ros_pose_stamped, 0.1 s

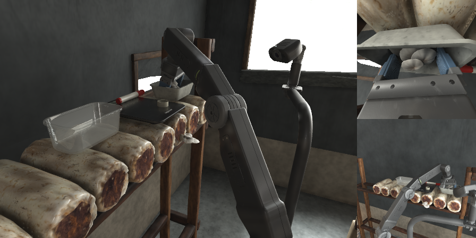R 418 -354 143, 32 -19 -93, 4 98 -19, 84. Camera 33 425 342, 38 -86 -35, -91 -42 3
pose: {position: {x: 0.4184, y: -0.3537, z: 0.1433}, orientation: {x: 0.004, y: 0.981, z: -0.098, w: 0.166}}
gripper: {position: 0.0838}

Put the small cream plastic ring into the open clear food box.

pose: {position: {x: 0.4178, y: -0.3534, z: 0.1750}, orientation: {x: 0.003, y: 0.971, z: -0.131, w: 0.202}}
